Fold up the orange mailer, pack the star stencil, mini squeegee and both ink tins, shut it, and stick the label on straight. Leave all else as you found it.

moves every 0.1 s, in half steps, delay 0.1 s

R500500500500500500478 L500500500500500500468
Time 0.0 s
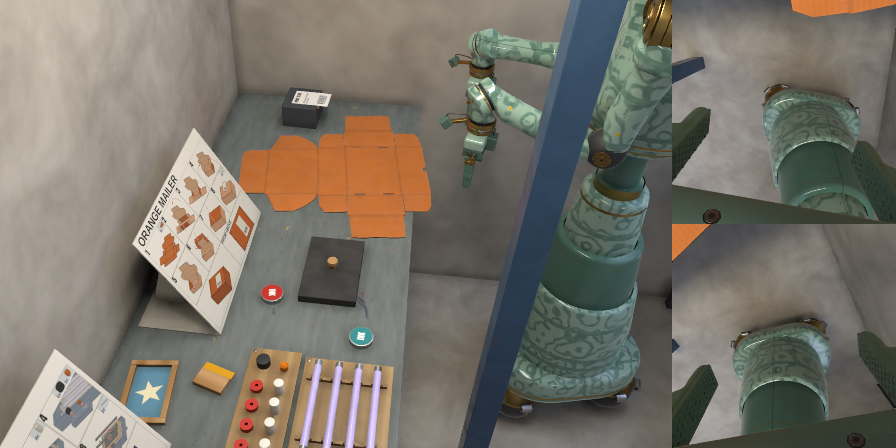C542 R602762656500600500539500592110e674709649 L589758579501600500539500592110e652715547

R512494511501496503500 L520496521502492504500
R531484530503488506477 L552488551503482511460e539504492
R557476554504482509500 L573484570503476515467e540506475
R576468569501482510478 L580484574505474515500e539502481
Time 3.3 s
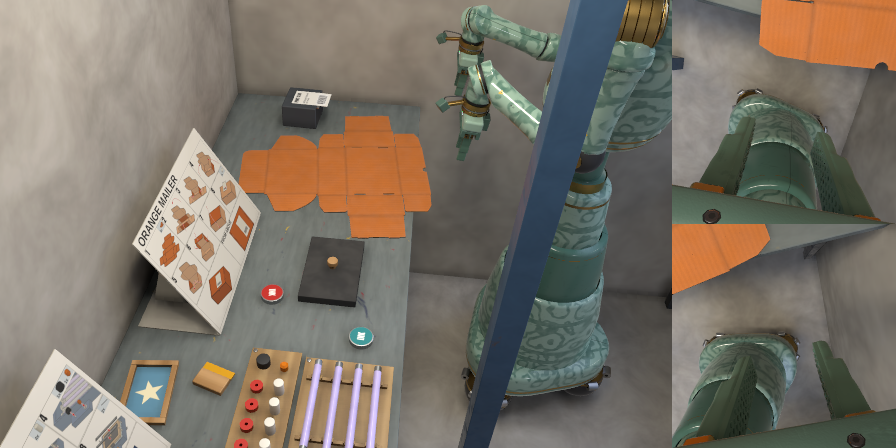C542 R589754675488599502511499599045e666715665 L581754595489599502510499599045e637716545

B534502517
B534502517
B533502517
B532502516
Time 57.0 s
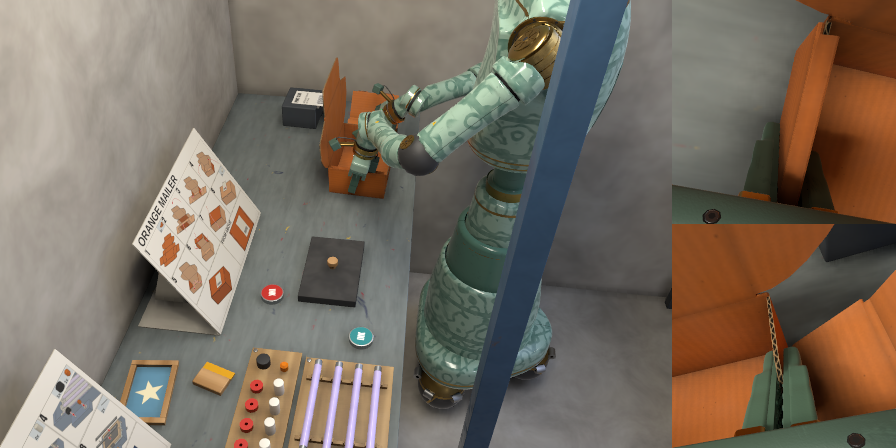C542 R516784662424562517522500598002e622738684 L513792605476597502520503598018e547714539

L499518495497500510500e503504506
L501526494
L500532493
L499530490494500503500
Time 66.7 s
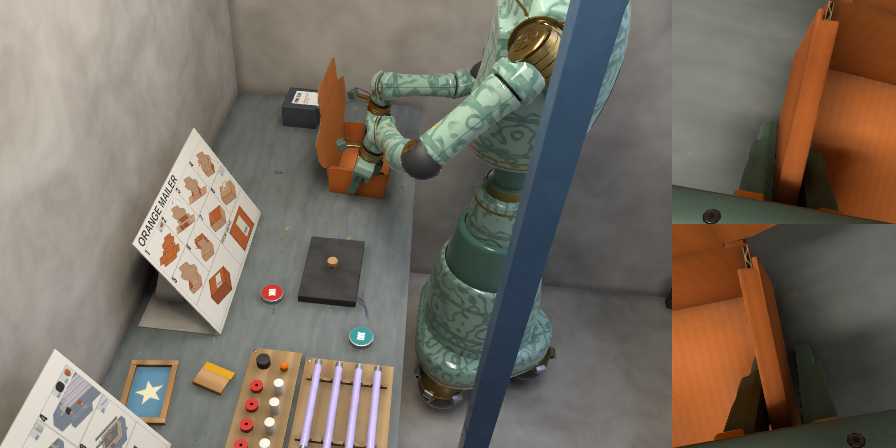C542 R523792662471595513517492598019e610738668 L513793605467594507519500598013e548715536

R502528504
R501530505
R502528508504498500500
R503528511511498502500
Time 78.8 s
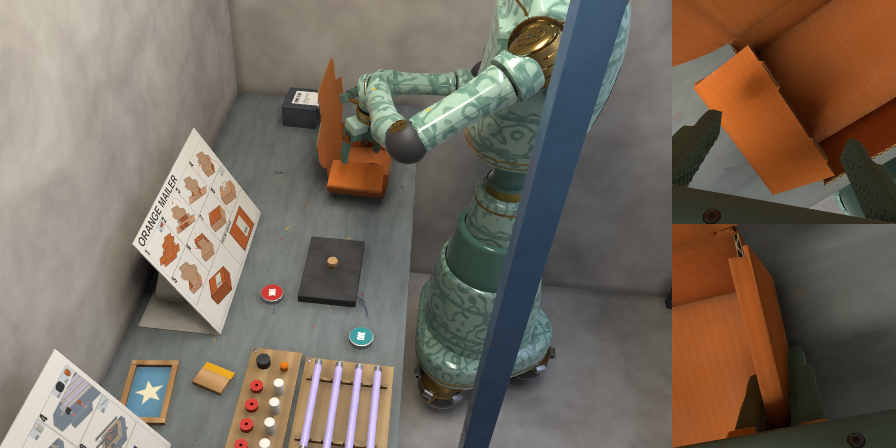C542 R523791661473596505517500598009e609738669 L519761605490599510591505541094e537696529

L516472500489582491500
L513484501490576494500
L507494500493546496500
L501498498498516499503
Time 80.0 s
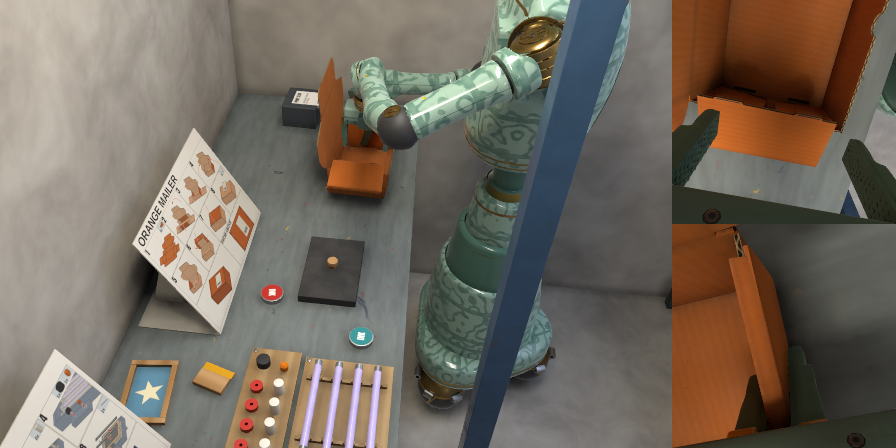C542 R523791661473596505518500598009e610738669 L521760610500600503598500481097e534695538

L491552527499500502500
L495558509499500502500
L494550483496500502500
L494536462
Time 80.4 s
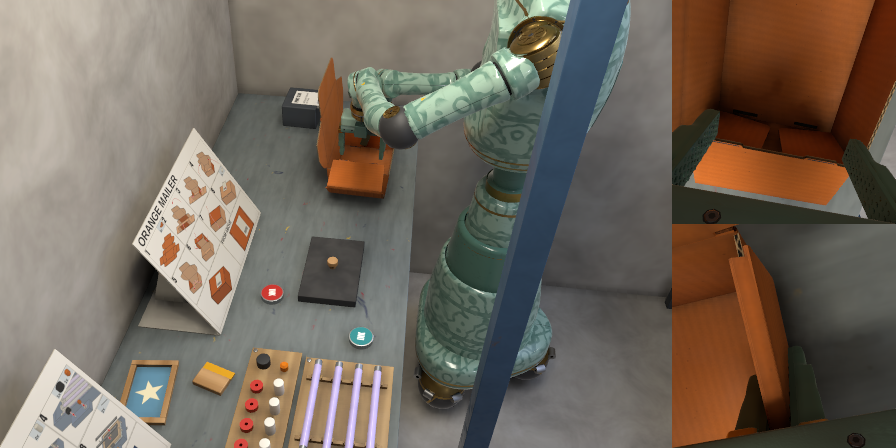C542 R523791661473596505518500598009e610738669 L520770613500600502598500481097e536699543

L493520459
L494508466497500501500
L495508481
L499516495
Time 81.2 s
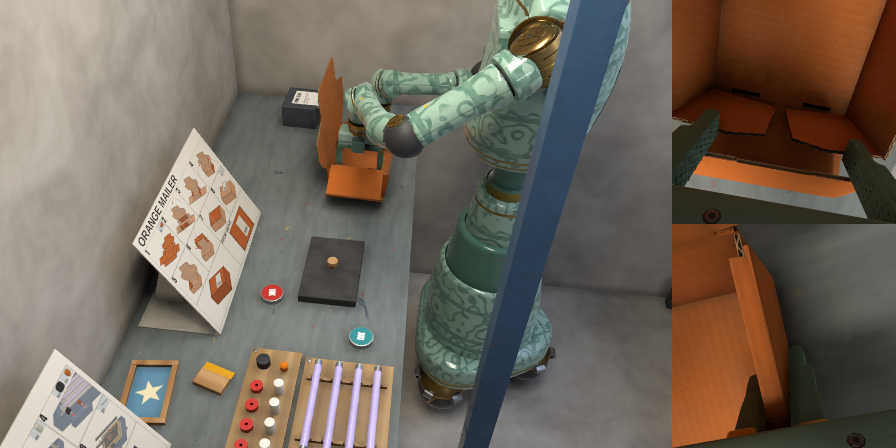C542 R523791661473596505518500598009e609738669 L518775605500600500598500481096e538702538

hold
hold
hold
L501516498501498503495
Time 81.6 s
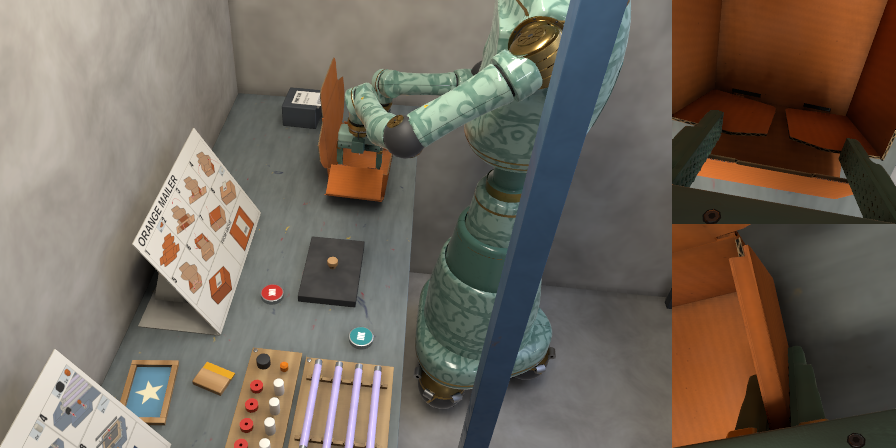C542 R523791661473596505518500598009e609738669 L518776605500600500598500481091e538702538

hold
L503514499500500500494
L503516499
hold
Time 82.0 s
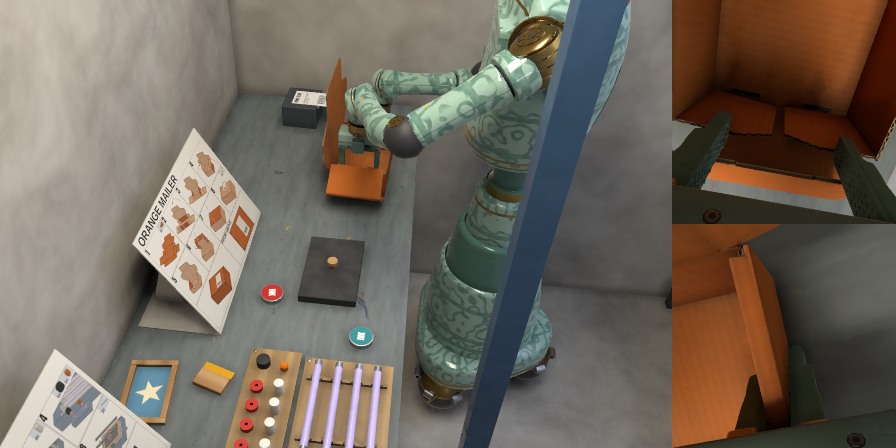C542 R523791661473596505518500598009e609738669 L518776605500600500598500481080e538702538

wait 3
R500504500500500507507
R500506500501500514500
R500514500
R500522500
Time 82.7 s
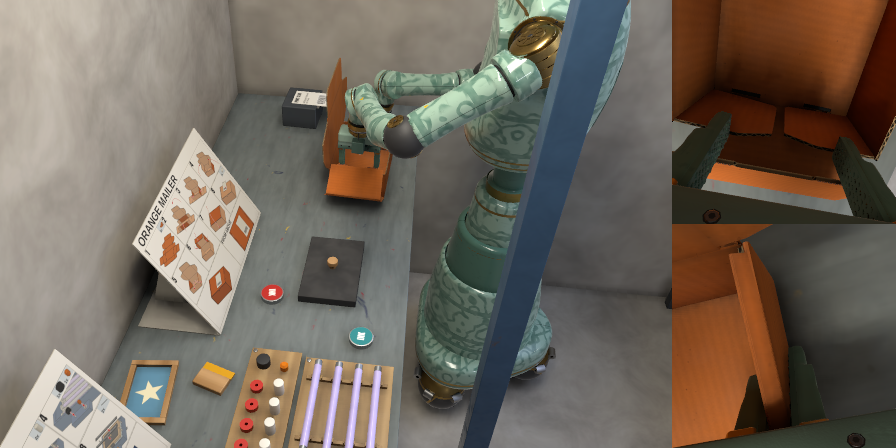C542 R523792661467594506518500598009e612738670 L518776605500600500598500481080e538702538

R500526500
R500530500
R500530500
R500530500
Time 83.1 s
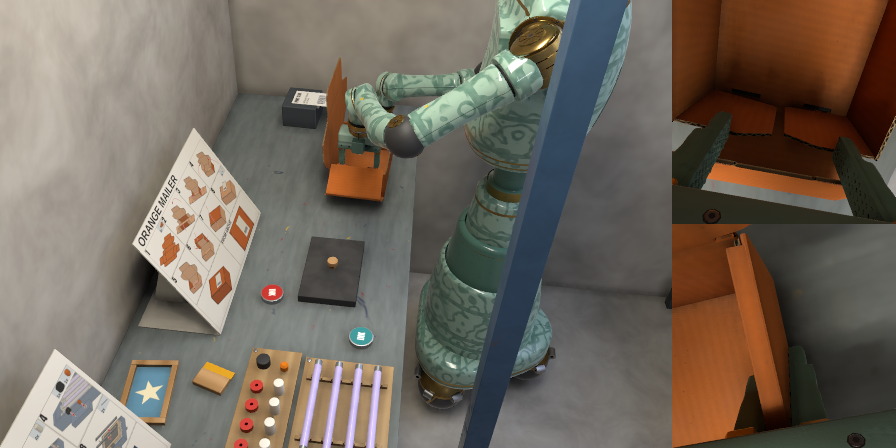C542 R523793661467594506518500598010e612738670 L518776605500600500598500481080e538702539

hold
hold
hold
R497528501500498504490
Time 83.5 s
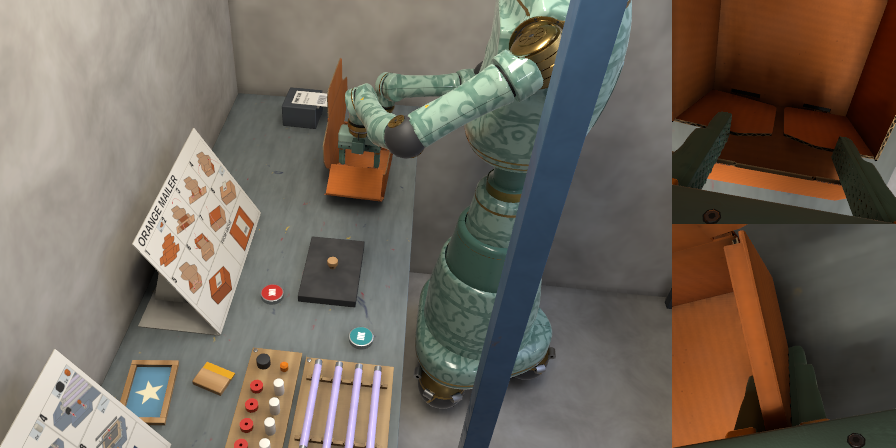C542 R523793661468595506518500598009e611738670 L518776605500600500598500481079e538702539

L501510498
R497518501 L501498498
R497510501 L502480501502498501503
R498508499 L500454504504492500500
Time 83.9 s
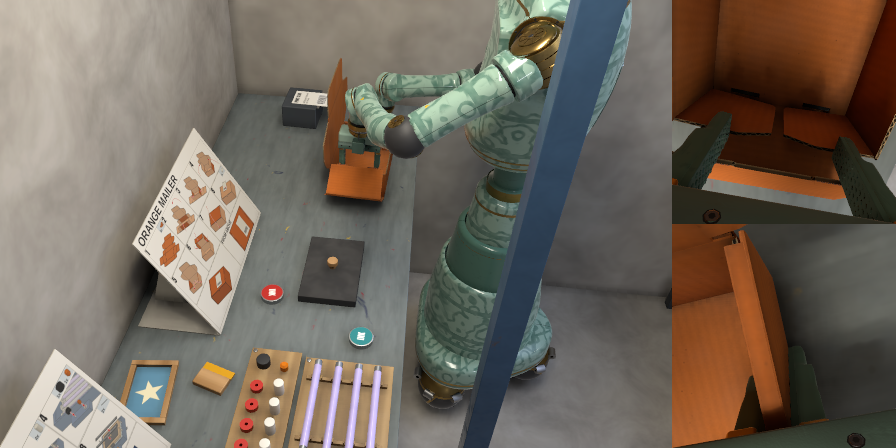C542 R523793661468595506518500598009e612739670 L518775605500600500598500481080e538701537

L502438504507480495512
L504436500518456485500
L507438495528436479513
L507448481533426475500
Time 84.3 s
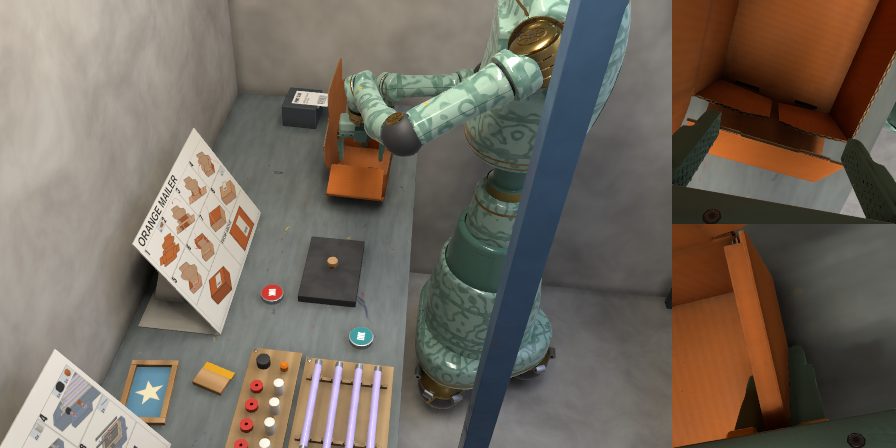C542 R523793661468595505517500599009e612739670 L519764605504600508600496499095e536697532

L501464466534424473500
R499508502 L487490458534426473500
L477512456533426475500
L474526464533424475500
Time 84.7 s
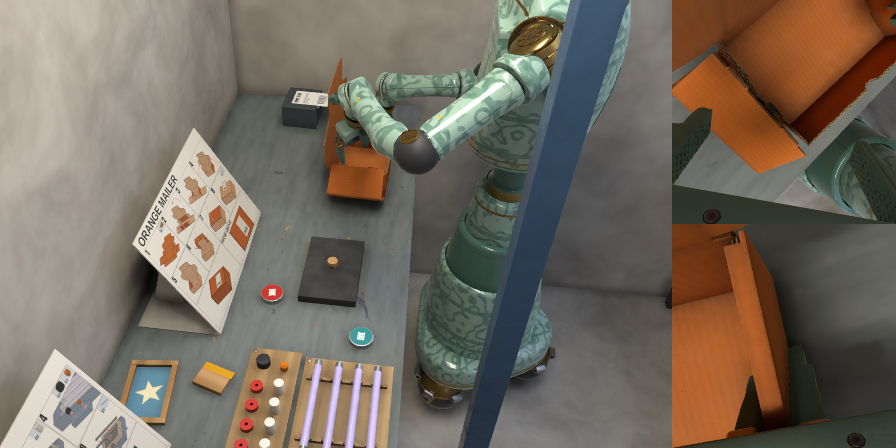C542 R523793661468595505517500599009e612738670 L518756599510593536582472549108e543696514

L479532476533426475500
L485534489528436479500
L491530499522450485500
L495520501512470491500
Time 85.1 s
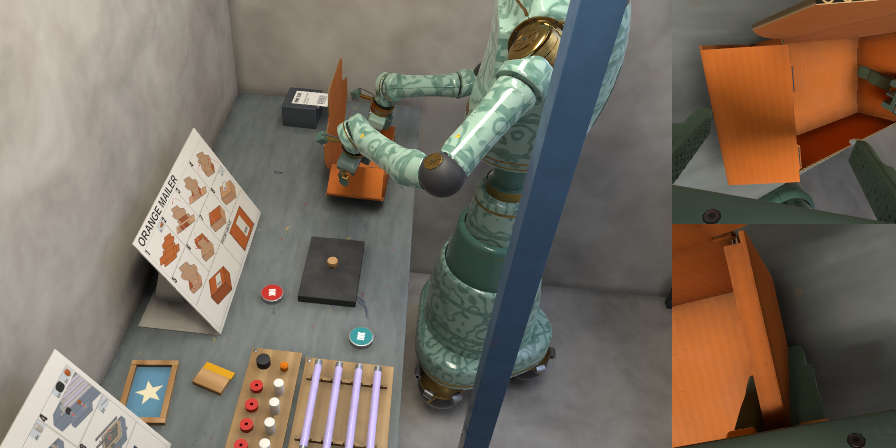C542 R523793661468595505517500599009e612738670 L514762593500580560540445574108e554701503

hold
hold
hold
L501520503
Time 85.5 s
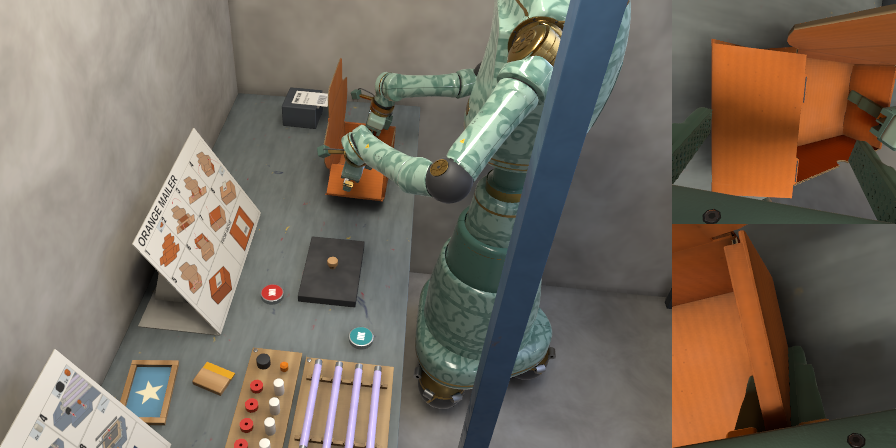C542 R523793661468595505517500599009e612738670 L513764593495577563527440575108e557703502

L500542507497500501500
L501556510
L502558513497500501500
L502548524496498502500
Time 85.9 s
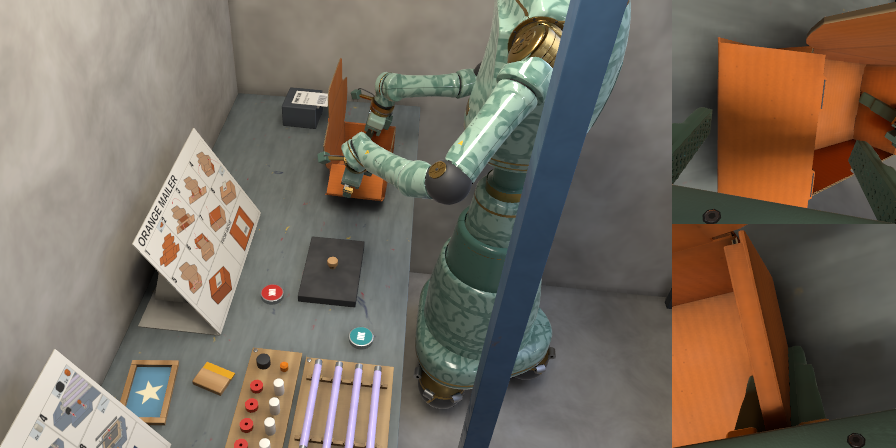C542 R523793661468595505517500599009e612738670 L513772594495578563528441576108e557706505

L505530535
L508500539497500501500
L507476536
L504472537
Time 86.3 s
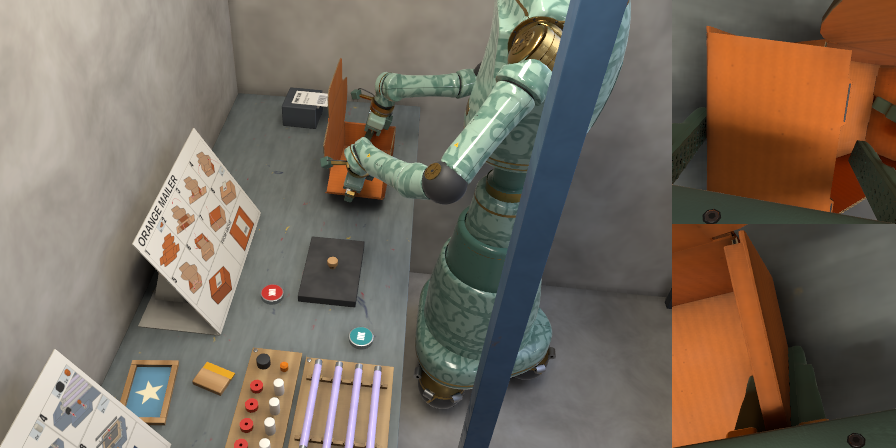C542 R523793661468595505517500598009e612738670 L514778601494579561528443577108e556711511

L506478538497498501500
L505482535495498501500
L505490531495500501482
L502502520495500501500
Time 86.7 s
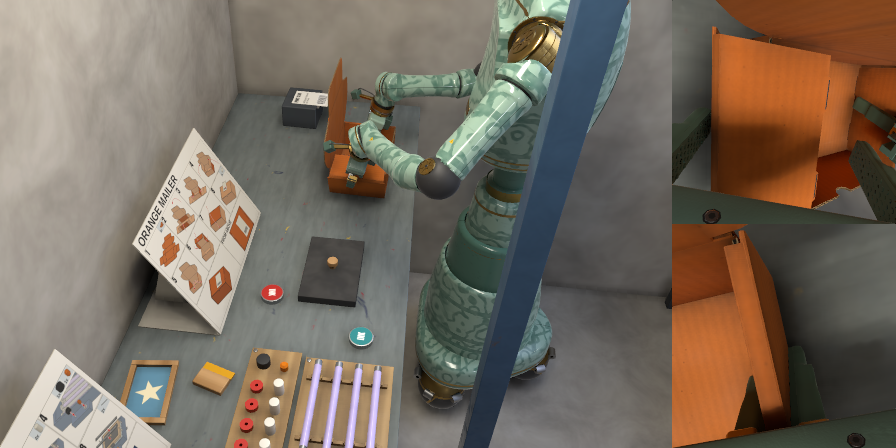C542 R523793661468595505517501599009e612738670 L516773610493581558528445579108e553711516

L498512511493498500477
L497514505485496503500
L496514500477494503492
L497514498475494504500
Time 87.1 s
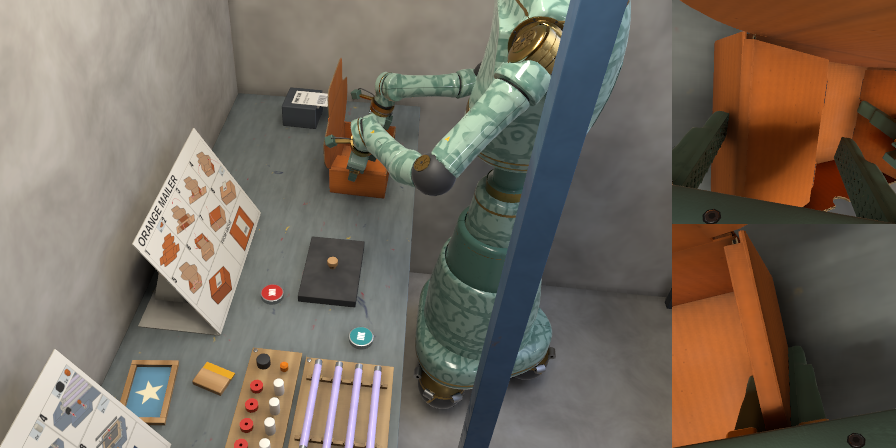C542 R523793661468595505517500599009e612738670 L516775612491585552527452583083e552712520

L497516498472494505500
L495520497466492506500
L496526500459492507500
L496526500457490507500
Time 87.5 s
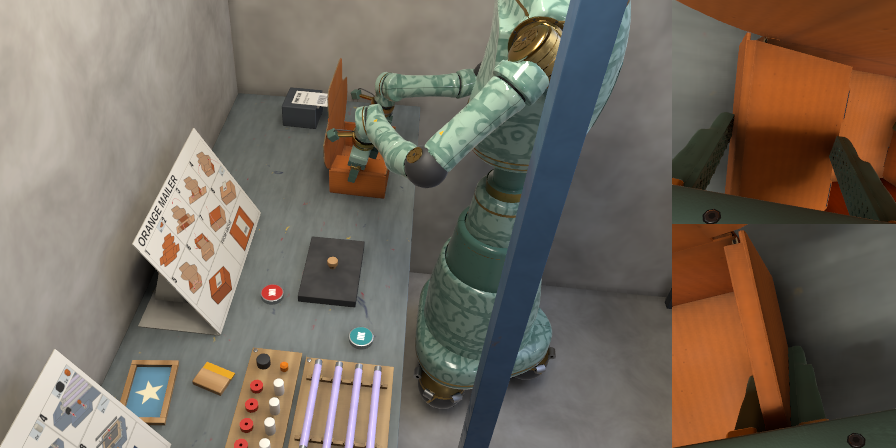C542 R523793661468595505517500598009e612738670 L515778611485594532524472593076e549712527

L493528496458490508500
R497508501501500505500 L493540480475494504500
L491552463490498501484
L491546463498500508500
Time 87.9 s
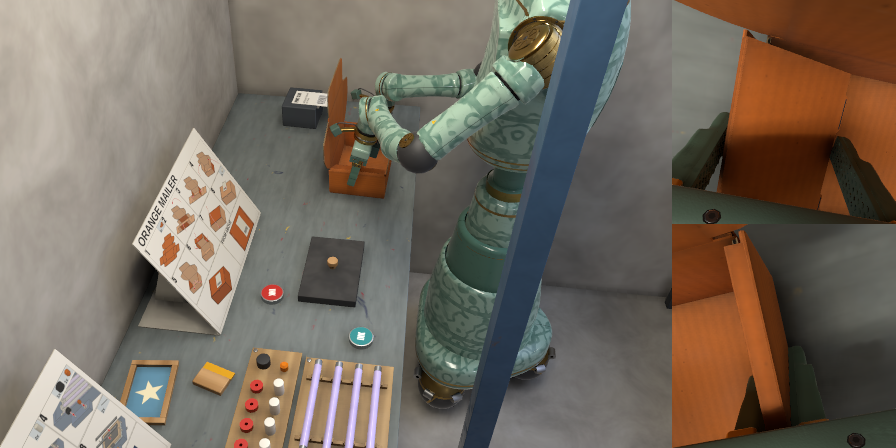C542 R523793661468595505517500598009e612738669 L514786610480598506518498598078e547714540

L491536463495500516460
L492526470493500512460
L498504492497500505460
L503500499
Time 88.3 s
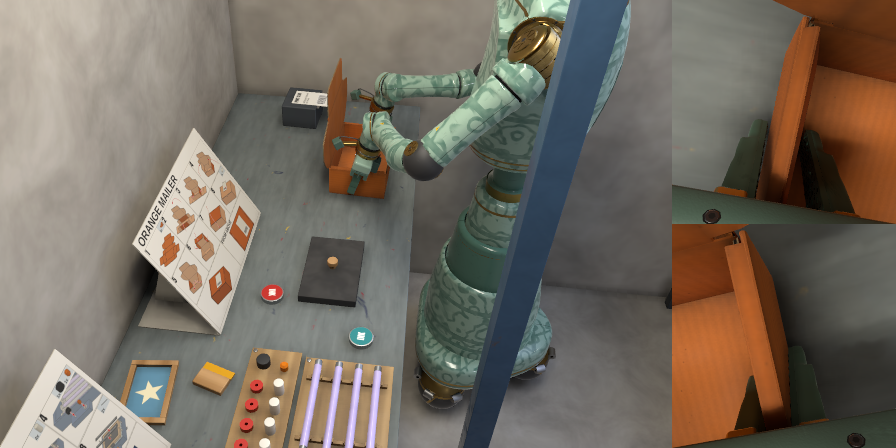C542 R523793660468595505518501598009e612738670 L513791605472596505519500598014e549716537

hold
hold
hold
hold
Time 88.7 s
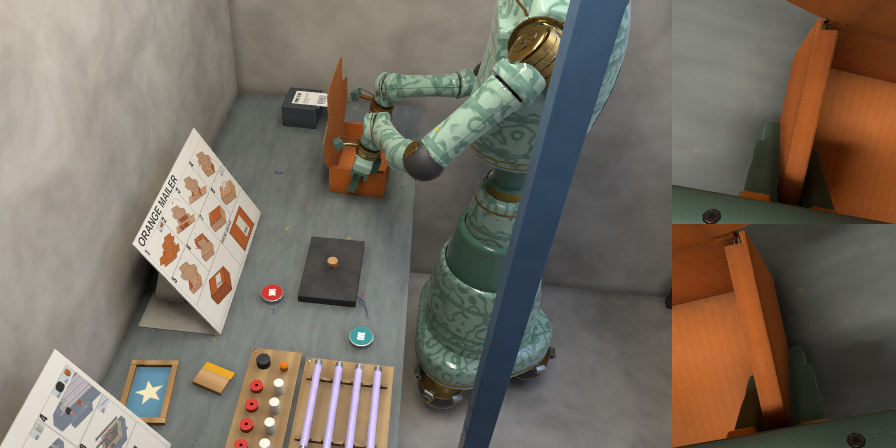C542 R523793660468595505517500598009e612738670 L513791605472596504518501598008e549716537

hold
hold
L501504503503502506507
L500510500504502514500
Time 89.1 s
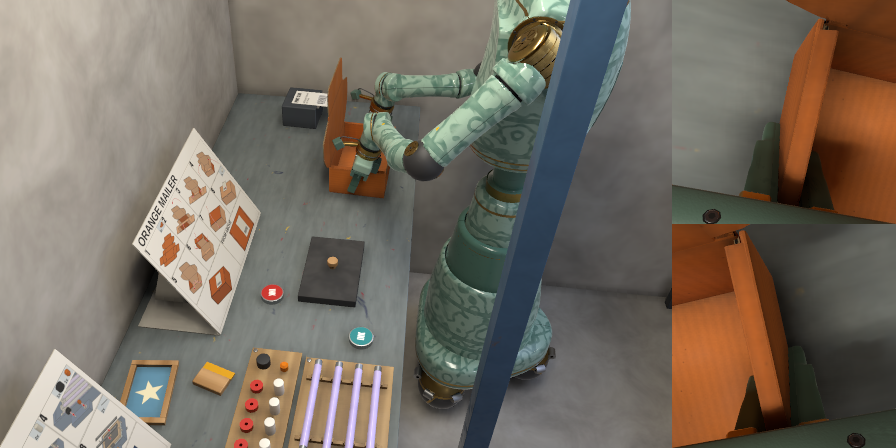C542 R523793660468595505517500598009e612738670 L513791605472596504518501598008e549716537

L501516498
L503522499
L503528499
L503532499
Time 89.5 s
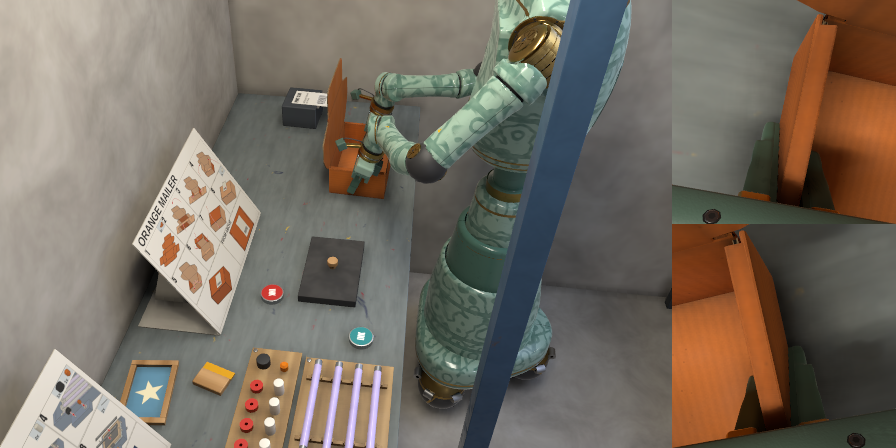C542 R523793660468595506517500598009e611738670 L513793605466594506518500598009e551717536

L503532499501502503500
L501530498
hold
L501530498
hold
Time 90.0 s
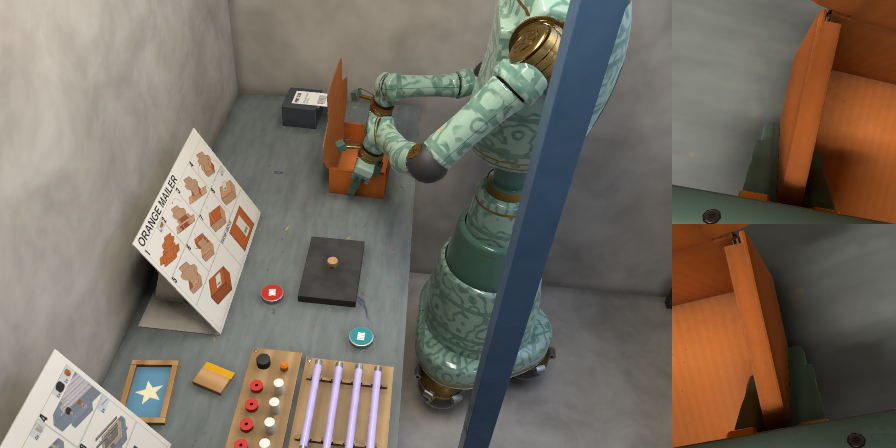C542 R523793660468595506518500598009e611738670 L513793605467594506518500598009e551717537

hold
R499508502501500505525 L501518498500502504524
R498506499501500503500 L501508498501502503500e500498496
R500500500499500497500 L501500498499502497500e495492497
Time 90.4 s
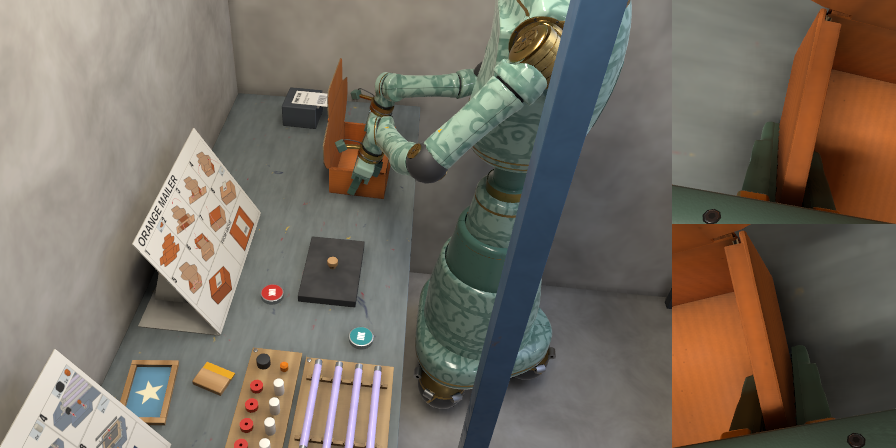C542 R523793661468595506518500598029e612738670 L513793605468594505518501598024e551717537

R499492502499500490500 L501494498498500492500e492492502
R496486502499500486500e473496494 L499488502498500487500
R497484501497500485500 L499484502497500485500
R498490499 L500490500499500490500
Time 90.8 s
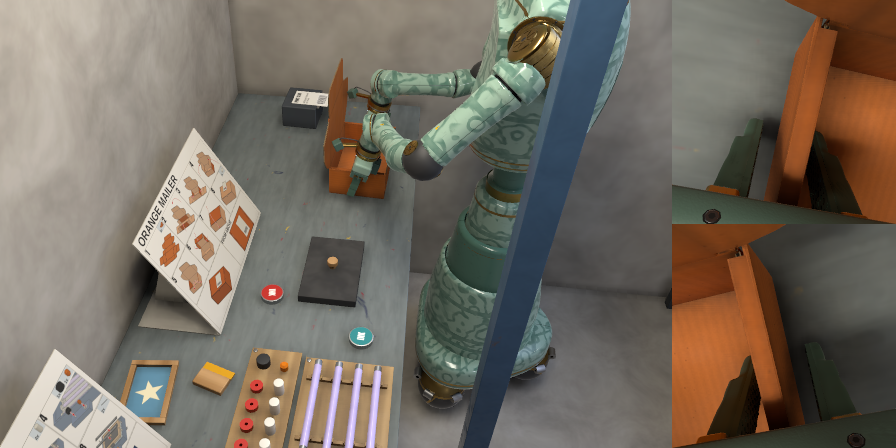C542 R523791661476597505518500598034e608738668 L513792605474597504519500598033e549715537

R501496498
hold
hold
R500452500 L500452500
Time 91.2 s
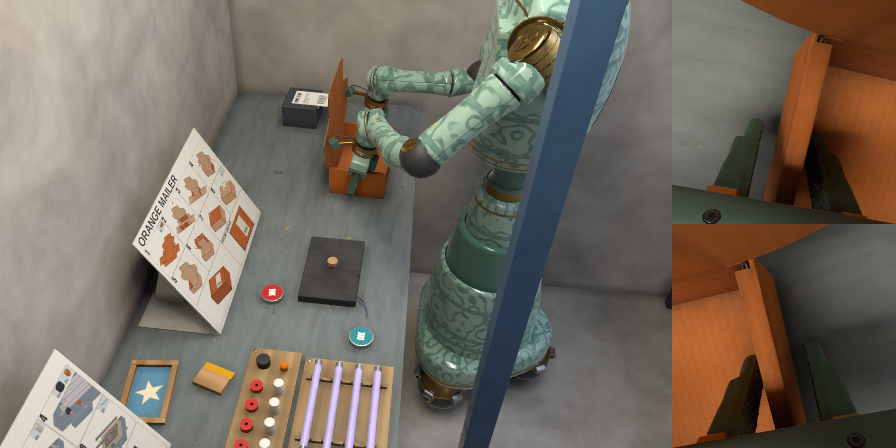C542 R523790660479598504518500598034e606738667 L513790604479598504519500598033e548714537

R500402500 L500402500
R501386498e481492477 L500384500
R500394500e472492496 L500394500
R499436502501498498500e478494499 L499436502
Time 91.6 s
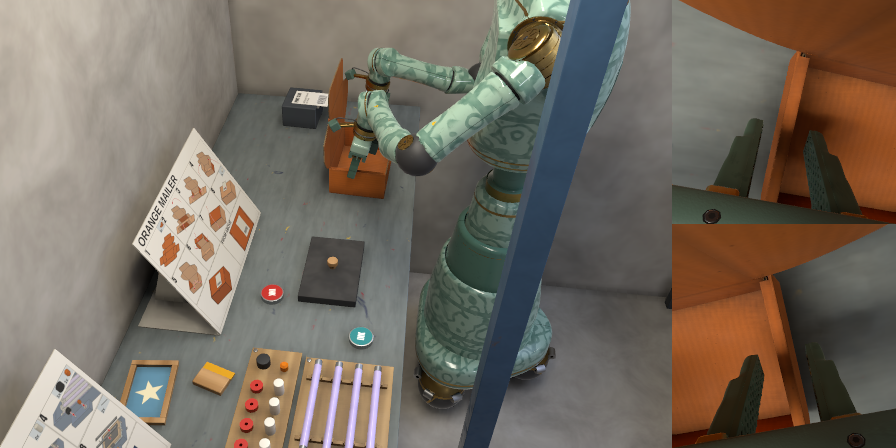C542 R523770660479598504518500598034e603736663 L513770604478597504519500598033e543707532

R499480502e489498498 L499478502
Re496498500
hold
hold
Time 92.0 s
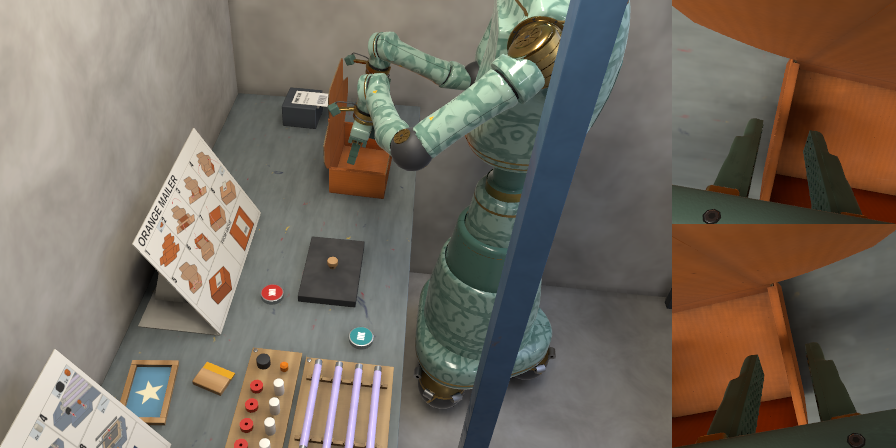C542 R523765661479598504517500599034e602736663 L513765605479598504519500598033e542706532

Le519526504
L502500501e540554511
L502500501e552564518
Le557564526
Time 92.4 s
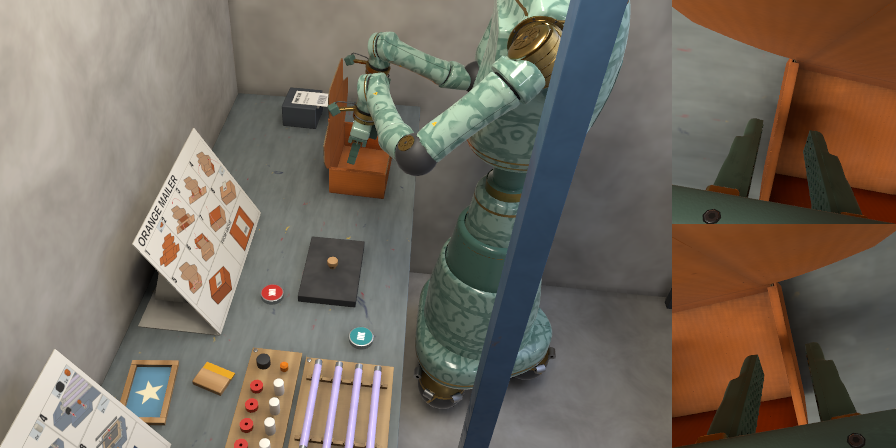C542 R523765661480598504517500599034e602736663 L513765605479598504519500598033e546711534

Le559560534
Le562556540
L500500500e564550549
Le565544556
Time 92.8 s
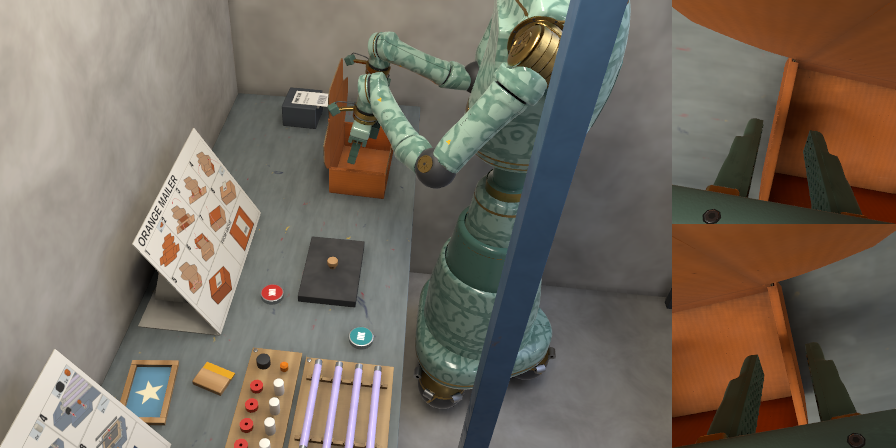C542 R523765661480598504517500599034e602736663 L513765605479598504519500598033e559725540

Le563538562
L499498502e560530567
L499498502e545518554
L500500500e523506525
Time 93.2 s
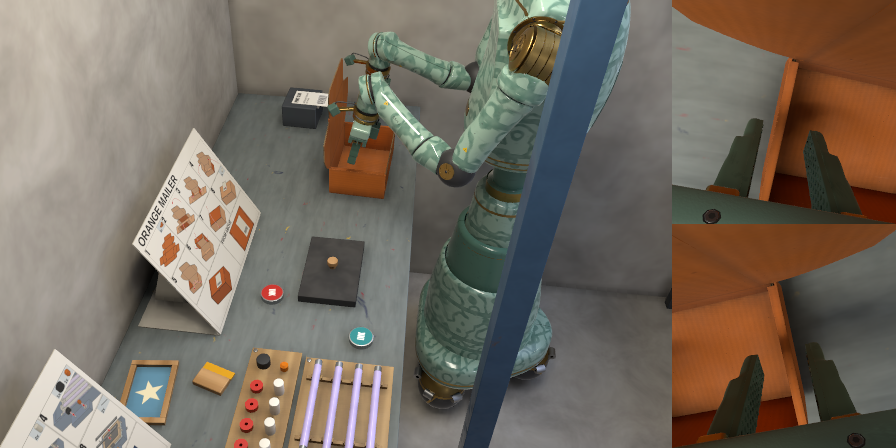C542 R523765661480598504517500599034e602736663 L513765605480598504519500598033e575734556

hold
hold
hold
R512498519 L502500473500482500500
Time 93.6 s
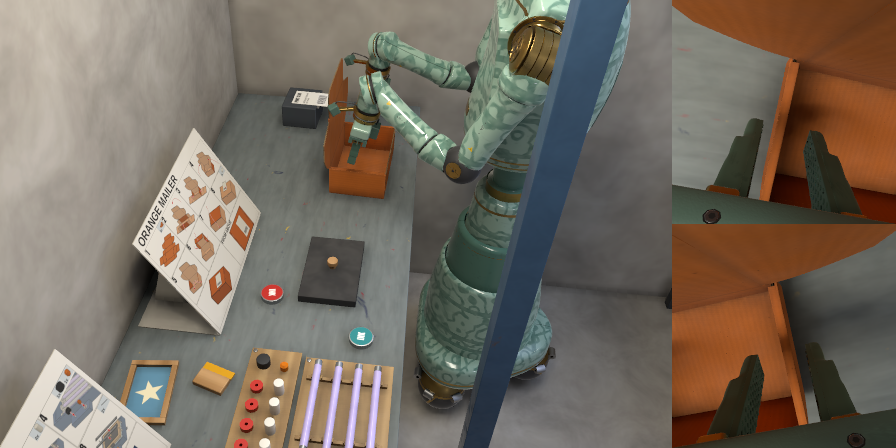C542 R523765661479598504517500599034e602736663 L513765605479598504519500598033e576734557

R524496539 L502502441499464502500
R536496558 L503504414499460502500
R544498572 L505506395499460502500
R546496577e537508535 L506506386499460502500e534512453
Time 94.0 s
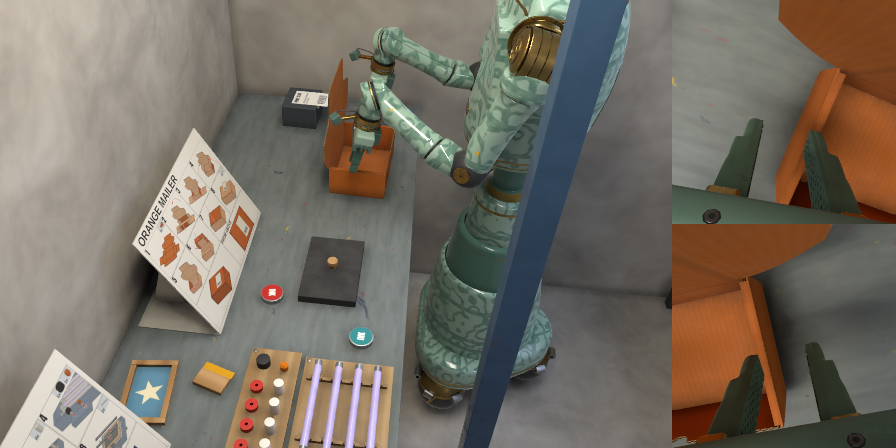C542 R529764670479598503517500599034e609738667 L513766590478598498494500600033e583736552

R544496576e535506536 L504506385499458502507e530508452
R536496562e528504528 L504506385499458502500e528504459
R525498545 L505506383500460500509e528502463
R512498523 L505508383500460500500e523500465
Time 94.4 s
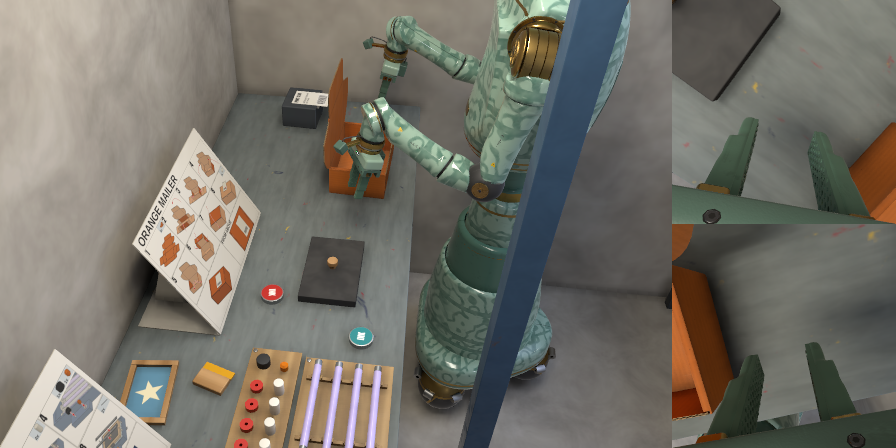C542 R538763685479598503517500599034e615739673 L514767564478597491463500593048e589737542

L506508386497458501507e520500465
L506506386497458501500e516498465
R500500500 L506506386499460502507
L508506387499460502500
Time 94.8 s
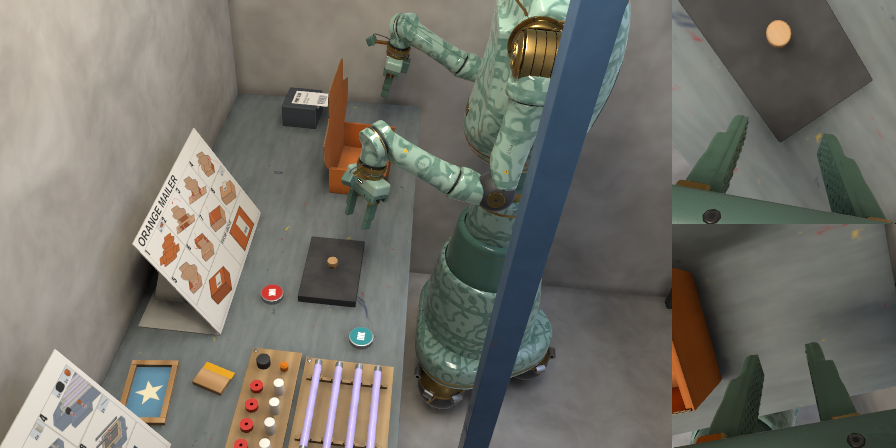C542 R539763687480598503517500599034e615739674 L515768541481597485438500579055e592737536

L508506387497460501507
L506506386497460501500e497490466
L506504386499458502507e494488462
L507504396499458502500e490490469
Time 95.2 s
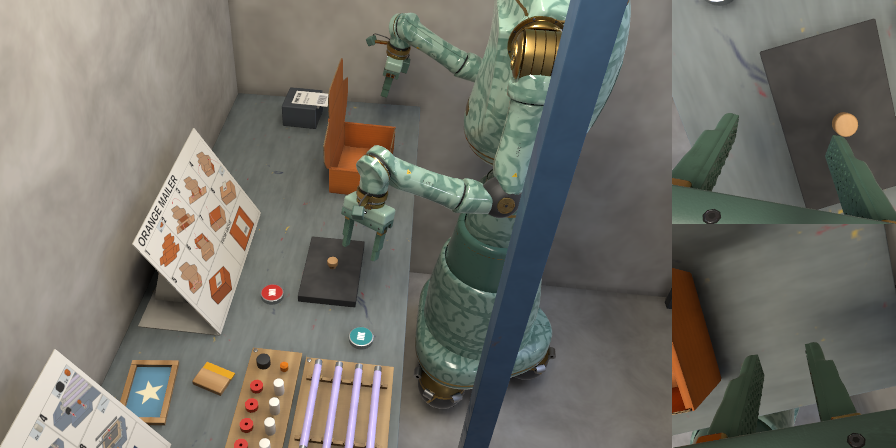C542 R539763687480598503517500599034e615739674 L516770513487597479415500552076e593735526

L506504409499460502500e485490478
L505502424497460501500e482492487
L505502443497462501500e481494493
L502502469499478502500
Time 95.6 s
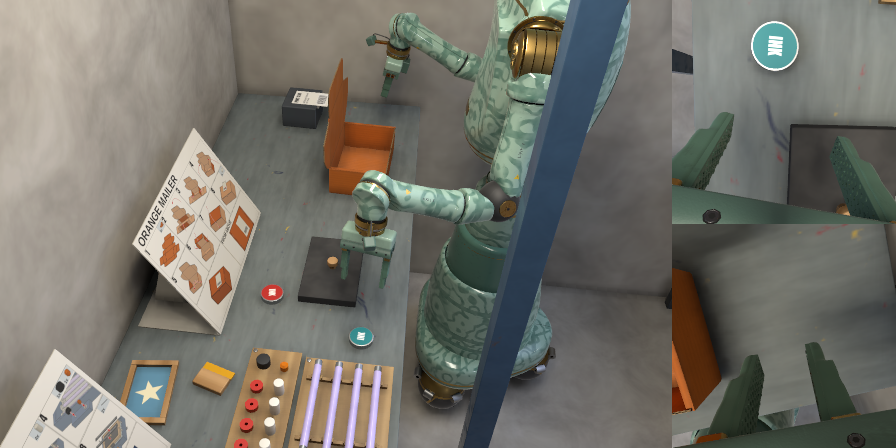C542 R539763687480598504517500599034e615739674 L517771495493597476404499527076e590733523

hold
hold
L502500501498500499500
hold
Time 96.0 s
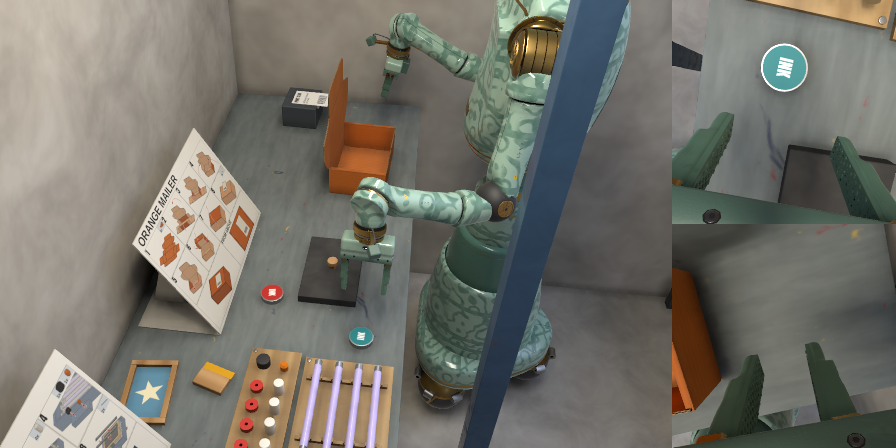C542 R539763687480598504517500599034e615739674 L517771491494597475401499517076e589733523

L499502497
L498518480
L500536461
L500550447
